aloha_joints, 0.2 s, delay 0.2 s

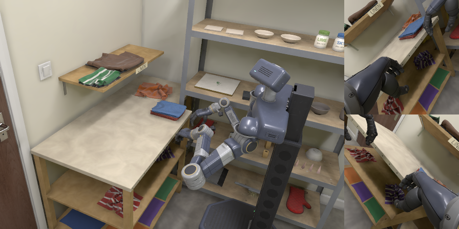R joints -7 8 25 127 29 -92 -31, 434 -190 813, 23 11 -97, 88 40 25, 40, tips 15 19 124, 21 74 125, 4 74 126, -13 75 122, -28 77 109. L joints 49 66 -97 127 25 -65 55, 429 48 824, 23 -12 -97, -85 46 -26, 40, tips 15 -19 124, 21 -74 125, 4 -75 125, -13 -75 122, -28 -77 109. Torso joints 441. Base. Camera 2 1402 1837, 31 -81 -50, -92 -40 7
[0.852, 1.155, -1.701, 2.213, 0.438, -1.143, 0.968, 0.42, 0.015, -0.019, 0.124, 0.021, -0.074, 0.125, 0.004, -0.075, 0.125, -0.013, -0.075, 0.122, -0.028, -0.077, 0.109, -0.121, 0.144, 0.430, 2.211, 0.512, -1.608, -0.536, 0.42, 0.015, 0.019, 0.124, 0.021, 0.074, 0.125, 0.004, 0.074, 0.126, -0.013, 0.075, 0.122, -0.028, 0.077, 0.109, 0.441, 0.000, 0.000, 0.000]

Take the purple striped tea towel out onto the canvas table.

[0.848, 1.167, -1.685, 2.219, 0.458, -1.152, 0.967, 0.42, 0.015, -0.019, 0.124, 0.021, -0.075, 0.125, 0.004, -0.075, 0.125, -0.013, -0.075, 0.122, -0.028, -0.077, 0.109, -0.117, 0.167, 0.426, 2.217, 0.506, -1.633, -0.528, 0.42, 0.015, 0.019, 0.124, 0.021, 0.074, 0.125, 0.004, 0.075, 0.126, -0.013, 0.075, 0.122, -0.028, 0.077, 0.109, 0.402, 0.000, 0.000, 0.000]
